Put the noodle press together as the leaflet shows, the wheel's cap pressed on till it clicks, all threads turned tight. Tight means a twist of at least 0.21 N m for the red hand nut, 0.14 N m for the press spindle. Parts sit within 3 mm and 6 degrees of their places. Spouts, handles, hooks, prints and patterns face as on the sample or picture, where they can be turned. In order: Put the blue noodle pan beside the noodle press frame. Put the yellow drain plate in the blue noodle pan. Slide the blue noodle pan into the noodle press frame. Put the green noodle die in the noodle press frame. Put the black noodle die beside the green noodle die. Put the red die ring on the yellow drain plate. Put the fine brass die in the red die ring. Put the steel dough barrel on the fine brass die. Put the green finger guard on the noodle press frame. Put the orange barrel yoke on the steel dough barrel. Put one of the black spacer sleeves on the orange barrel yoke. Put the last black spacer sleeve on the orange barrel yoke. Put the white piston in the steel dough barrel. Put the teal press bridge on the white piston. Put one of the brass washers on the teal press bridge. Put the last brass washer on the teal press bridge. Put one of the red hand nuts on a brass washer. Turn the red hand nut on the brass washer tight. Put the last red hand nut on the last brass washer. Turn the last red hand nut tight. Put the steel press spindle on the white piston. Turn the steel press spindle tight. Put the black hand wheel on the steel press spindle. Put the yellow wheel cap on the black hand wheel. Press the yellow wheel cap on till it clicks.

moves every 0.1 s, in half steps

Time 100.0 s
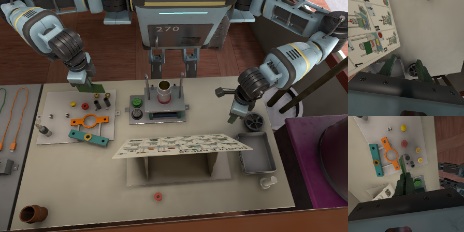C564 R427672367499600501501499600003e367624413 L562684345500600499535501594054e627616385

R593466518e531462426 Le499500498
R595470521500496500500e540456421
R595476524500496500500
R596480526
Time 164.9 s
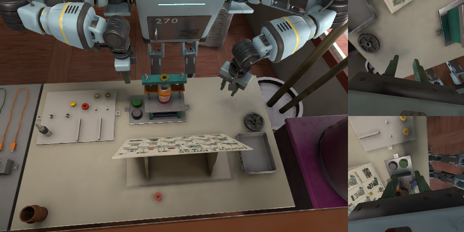C564 R459673379499600500492500600046e384613395 L560684372500600499418501557039e628607403

hold
hold
R492508502
R483520503
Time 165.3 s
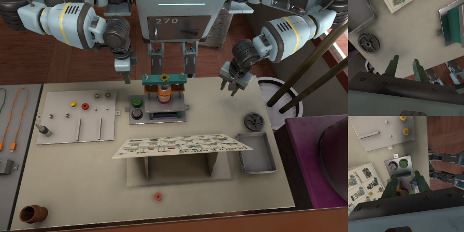C564 R459673380499600500492500600046e384614395 L560684372500600499418501557039e628607403

R466536506
R451550507
R441560509
R435568512
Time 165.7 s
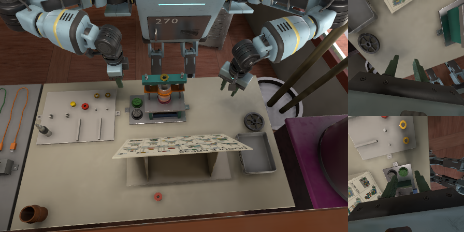C564 R449684381499600501492499600046e376621404 L560684372500600499418501557039e628607403

R433570511
R434568510
R439564510
R448556509500502500500
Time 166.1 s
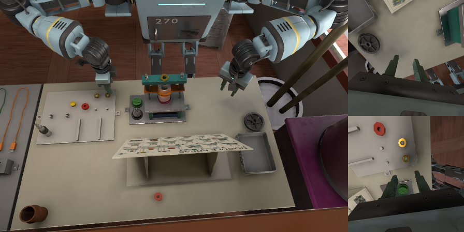C564 R434699384499600501492499600046e368629418 L560684372500600499418501557039e628607403

R464542505
R479528503500500500500
R489518502
R496512500
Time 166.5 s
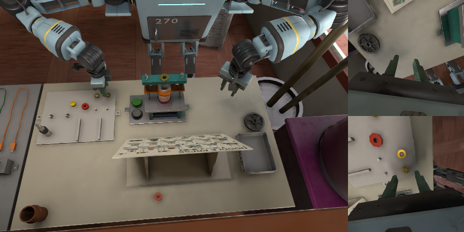C564 R429706385500600501492499600046e366631424 L560684372500600499418501557039e628607403

R500508500
hold
hold
R500500500
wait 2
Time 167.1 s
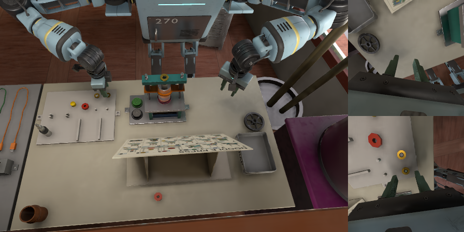C564 R429707385500600501492499600046e366631424 L560684372500600499418501557039e628607403

R500508500
R500518500
R500528500
R499536498e505502485
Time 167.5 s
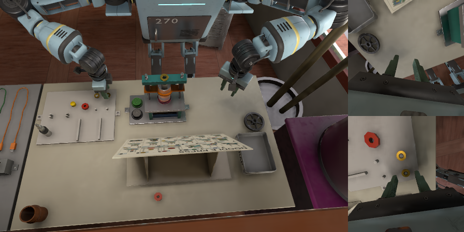C564 R429712385499600501492499600046e367632423 L560684372500600499418501557039e628607403

R500532500
R501520497
R500510500
hold
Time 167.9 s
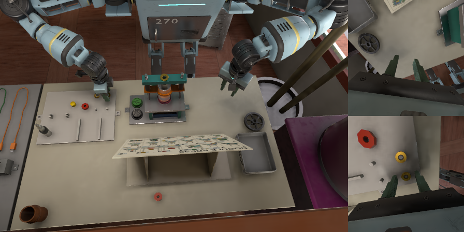C564 R429716384499600501492499600046e367632420 L560684372500600499418501557039e628607403

hold
R500500500500500500460
R500500500500500500460
R500500500500500500460
R500500500500500500469
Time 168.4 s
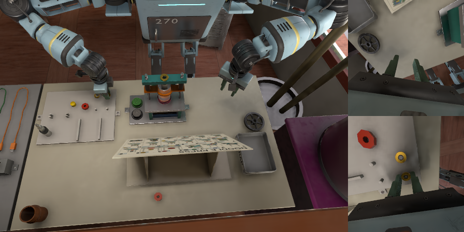C564 R428716384499600501492499600024e367633420 L560684372500600499418501557039e628607403

hold
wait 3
R500496500
R500490500
R500482500
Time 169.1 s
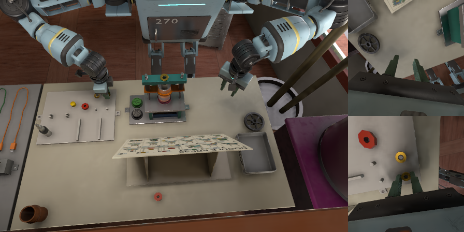C564 R428715384499600501492499600024e367632421 L560684372500600499418501557039e628607403

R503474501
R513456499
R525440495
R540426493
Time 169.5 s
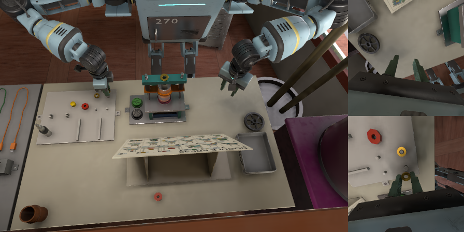C564 R431705384500600501492499600024e367630421 L560684372500600499418501557039e628607403

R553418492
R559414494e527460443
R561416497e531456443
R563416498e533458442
